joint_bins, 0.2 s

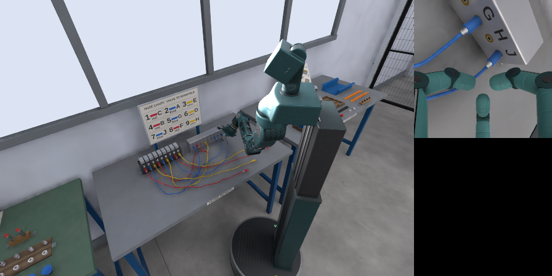R joints 69 31 79 38 -105 40, 363 -479 75, 40 -46 -79, -40 -87 30, 21, tips 0 -19 136, 16 9 136, -17 10 136. Torso joints 717. Base. Camera 143 743 1030, 23 -75 -62, -97 -23 -8

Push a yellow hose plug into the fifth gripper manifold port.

125 109 164 125 132 163 37 128 128 128 128 128 128 128 128 128 128 128 128 128
